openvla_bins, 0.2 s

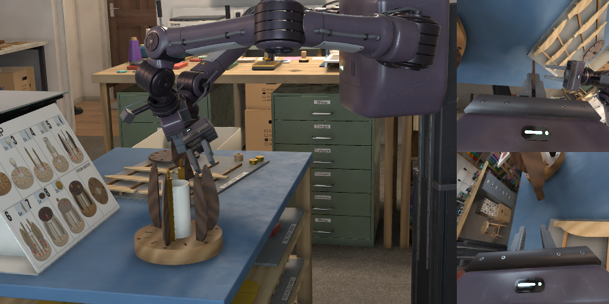R -61 31 1908, 29 70 -65, -84 52 18, 31. L -111 -13 1758, 21 69 69, -29 -63 72, 4. Base. Camera 574, -4 -97 -24

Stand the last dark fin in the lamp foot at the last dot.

133 127 143 161 155 111 71 110 122 96 107 111 160 0 128 128 128
